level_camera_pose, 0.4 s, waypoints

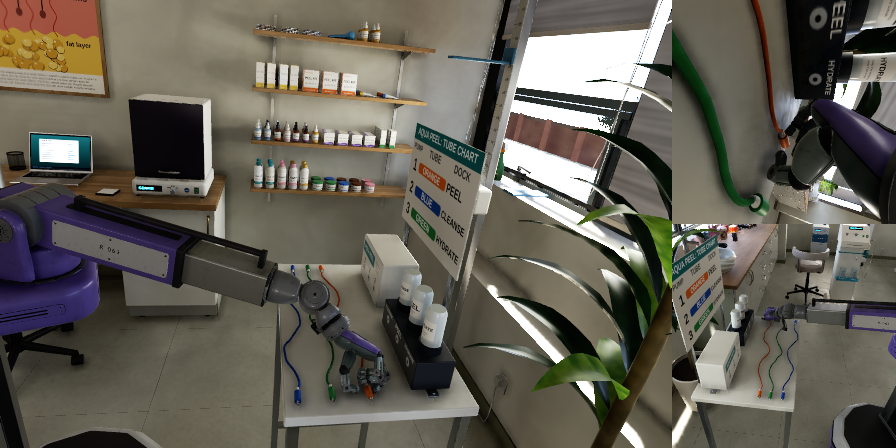R 124 637 659, 9 71 -70, 99 0 12, 10, tips 17 27 104, 18 68 105, 6 36 87, -9 31 79, -18 32 71. Base. Camera 1523, 3 37 93, 100 -9 0
R531659415509571430599500512010t500500500i500500500m500500500r500500500l500500500 B500500500

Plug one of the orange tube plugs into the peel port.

R531661415509571430599500512009t500501500i500499500r500500499l500500501
